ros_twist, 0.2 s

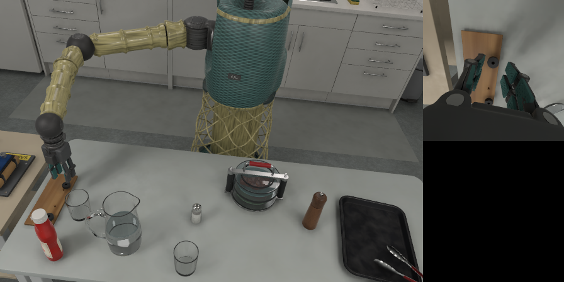R 816 -510 86, 0 0 -100, 1 100 0, 44. Base. Camera 1578 203 1071, -75 -15 -65, -26 96 7

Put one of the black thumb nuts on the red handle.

twist: {linear: {x: -0.001, y: -0.003, z: -0.011}, angular: {x: 0.00, y: 0.00, z: 0.00}}
gripper: {position: 0.044}
cmd_vel: {linear: {x: 0.000, y: 0.000}, angular: {z: 0.00}}
